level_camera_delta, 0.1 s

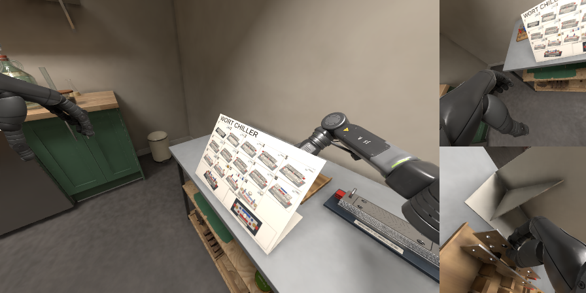R 271 387 435, -19 94 29, -84 0 -55, 0, tips 15 41 124, 24 53 125, 6 53 125, -10 42 56, -22 42 51. L -321 144 258, 0 100 0, -35 0 -94, 84, tips 15 3 124, 21 -96 125, 4 -97 125, -12 -97 122, -28 -97 106. Base. Head 1 18. Camera 477, 0 53 85, 100 0 0

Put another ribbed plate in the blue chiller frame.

R502447495499503501500t507541474i495478488m499478486r500500500l500500500 L500500499500500500501t500500500i500500500m500500500r500500500l500500500 B500500500
